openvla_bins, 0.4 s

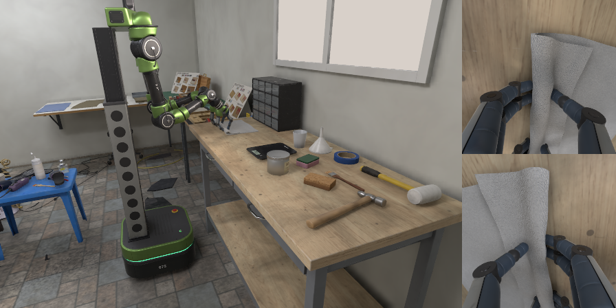R -43 -170 1883, 12 91 39, -95 22 -22, 21, tips 0 -25 146, 12 13 147, -12 13 148. L -88 -212 2002, 12 91 39, 93 -24 28, 24, tips 0 25 145, 12 -17 146, -12 -15 147. Base. Camera 547, -3 -93 -36

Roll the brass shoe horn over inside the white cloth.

128 127 128 126 125 134 10 128 128 128 128 125 128 128 126 128 129 127 128 125 125 135 17 128 128 128 128 128 128 128 128 128 128 128 128
